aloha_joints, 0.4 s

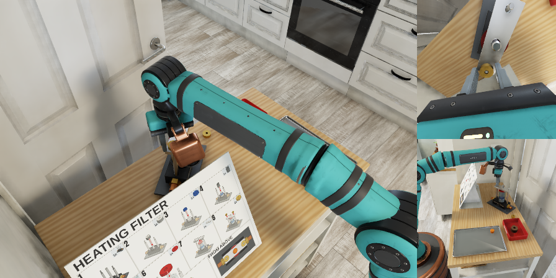R joints -26 15 72 0 93 -147, 735 325 189, 0 0 -100, -12 -99 0, 38. Camera 154 507 893, 59 -30 -75, -45 -89 0
[-0.448, 0.265, 1.251, 0.003, 1.621, -2.573, 0.35]

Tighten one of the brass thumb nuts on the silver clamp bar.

[-0.449, 0.265, 1.251, 0.003, 1.623, -2.571, 0.00]
